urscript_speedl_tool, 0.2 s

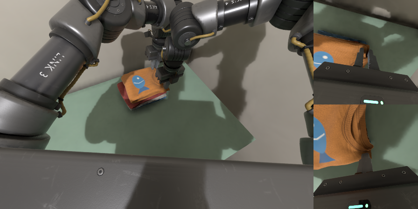R 45 443 371, -10 99 8, 89 5 46, 0. L -12 446 509, -18 98 4, 88 14 46, 14. Base. Camera 530, 0 86 51, 100 0 0

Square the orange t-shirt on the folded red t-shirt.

speedl(in_tool([0.000, 0.003, -0.017, 0.00, 0.00, 0.00]), a=5) # right
rq_move(255) # right
speedl(in_tool([0.003, 0.002, -0.017, 0.00, 0.00, 0.00]), a=5) # left
rq_move(223) # left
set_base([0.000, 0.000, 0.00])
